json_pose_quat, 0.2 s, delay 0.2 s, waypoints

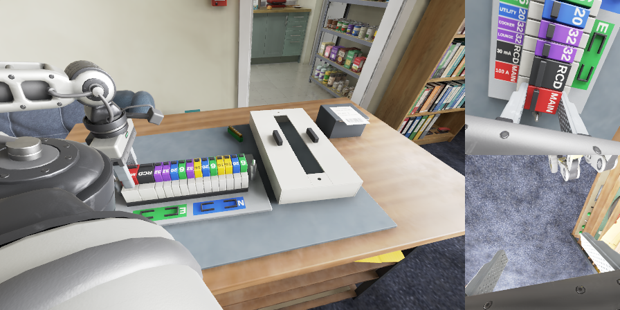R 297 -359 299, 0 0 -100, 0 100 0, 110. L 140 462 78, 0 0 -100, -54 -84 0, 42. Base. Head 49 40. Camera 95 62 412, 51 58 -64, 75 -66 0
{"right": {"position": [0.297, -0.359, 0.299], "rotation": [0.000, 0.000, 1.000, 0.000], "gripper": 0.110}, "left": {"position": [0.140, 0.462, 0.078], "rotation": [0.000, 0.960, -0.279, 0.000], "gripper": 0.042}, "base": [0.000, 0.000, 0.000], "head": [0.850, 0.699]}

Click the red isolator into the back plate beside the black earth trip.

{"right": {"position": [0.298, -0.358, 0.300], "rotation": [0.000, 0.000, 1.000, -0.001]}, "left": {"position": [0.140, 0.462, 0.083], "rotation": [0.000, 0.962, -0.272, 0.000], "gripper": 0.029}, "head": [0.848, 0.699]}
